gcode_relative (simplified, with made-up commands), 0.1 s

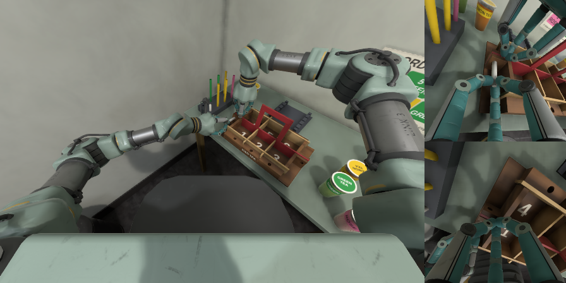R 571 -126 69, 0 0 -100, -72 -69 0, 0, tips 0 -5 147, 7 4 147, -5 5 147. L 534 -59 45, 46 -78 -42, -25 -57 78, 6, tips 0 9 145, 10 -7 145, -10 -6 146. Base. Head 0 54. Camera 96 1 510, 59 0 -81, 0 -100 0

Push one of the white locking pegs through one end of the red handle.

T2 G91 G1 X-0.1 Y0.4 Z-0.3 A0.4 B0.3 C-0.2 S0.0
